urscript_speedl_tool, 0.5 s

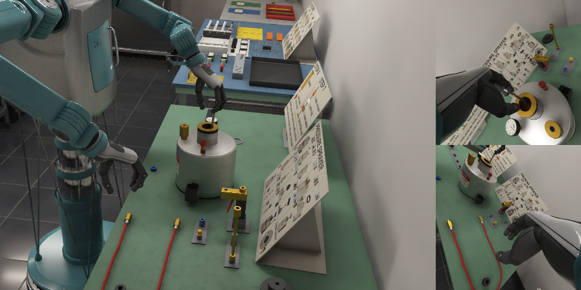R -191 620 899, 0 100 0, 91 0 41, 40, tips 15 19 124, 23 74 125, 6 74 125. L 7 582 1315, 0 100 0, -90 0 43, 29, tips 15 -26 124, 24 -69 124, 6 -71 125. Base. Camera 868, 3 48 88, 100 -6 0

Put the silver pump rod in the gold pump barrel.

speedl(in_tool([0.000, 0.000, 0.000, 0.00, 0.00, 0.00]), a=5) # right
rq_move(149) # right
set_thumb([0.000, 0.000, 0.000]) # right
set_index([0.000, 0.000, 0.000]) # right
set_middle([0.000, 0.000, 0.000]) # right
speedl(in_tool([-0.001, 0.000, -0.053, 0.00, 0.00, 0.00]), a=5) # left
rq_move(181) # left
set_thumb([0.000, 0.000, 0.000]) # left
set_index([-0.001, 0.003, 0.003]) # left
set_middle([0.001, 0.005, 0.001]) # left
set_base([0.000, 0.000, 0.000])
